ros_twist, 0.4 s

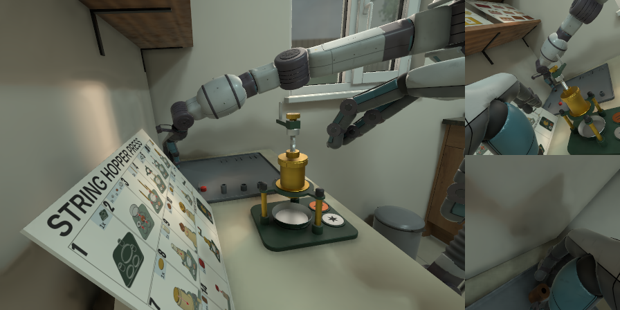R 997 -468 41, 0 0 -100, 58 -81 0, 34, tips 21 31 153, 34 85 155, 9 85 155. L 536 192 235, 26 -36 -90, -51 73 -45, 119, tips 21 14 152, 30 -130 154, 6 -130 154. Base. Camera 742 435 344, -1 -95 -30, -100 4 -7

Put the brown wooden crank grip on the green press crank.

right_twist: {linear: {x: 0.000, y: -0.001, z: -0.006}, angular: {x: 0.00, y: 0.00, z: 0.00}}
right_gripper: {position: 0.033}
right_thumb: {thumb_x: 0.002, thumb_y: 0.006, thumb_z: 0.000}
right_index: {index_x: 0.000, index_y: -0.005, index_z: 0.000}
right_middle: {middle_x: 0.000, middle_y: -0.005, middle_z: 0.000}
left_twist: {linear: {x: 0.000, y: 0.000, z: 0.000}, angular: {x: 0.00, y: 0.00, z: 0.00}}
left_gripper: {position: 0.119}
left_thumb: {thumb_x: 0.000, thumb_y: 0.000, thumb_z: 0.000}
left_index: {index_x: 0.000, index_y: 0.000, index_z: 0.000}
left_middle: {middle_x: 0.000, middle_y: 0.000, middle_z: 0.000}
cmd_vel: {linear: {x: 0.000, y: 0.000}, angular: {z: 0.000}}
